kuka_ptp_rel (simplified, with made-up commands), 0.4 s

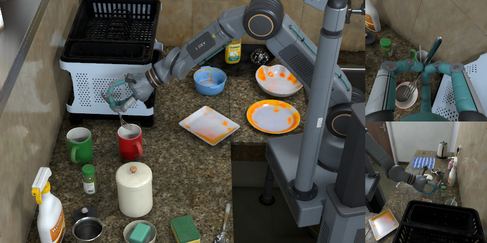R joints -63 38 98 113 30 -54, 299 679 222, 2 87 -50, 100 -2 0, 3, tips 0 -15 133, 4 3 132, -8 4 131. Torso joints 525. Camera -1201 773 1402, 75 -16 -64, -21 -98 0

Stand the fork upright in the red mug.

PTP_REL {A1 0.21, A2 5.10, A3 2.22, A4 8.56, A5 5.46, A6 -13.08}
GRIP(0.0)
SET_thumb({thumb_x 0.0, thumb_y 1.2, thumb_z 0.0})
SET_middle({middle_x 1.4, middle_y -1.1, middle_z -0.7})
